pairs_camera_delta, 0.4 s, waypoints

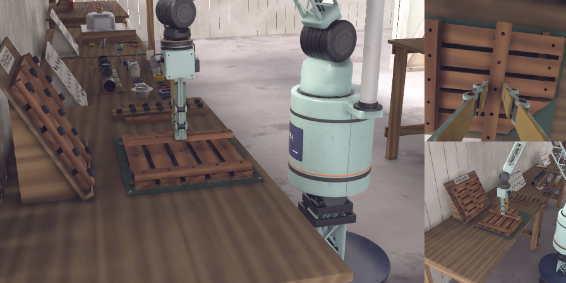R -96 -37 1694, 1 94 34, -20 -34 92, 35. Base. Camera 613, -1 -94 -33

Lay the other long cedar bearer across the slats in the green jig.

position x=+4 y=+25 z=-4 rotation rx=-0.9 ry=+0.2 rz=-0.3 grip=-35 | base forward=+0 left=+0 turn_left=+0.0
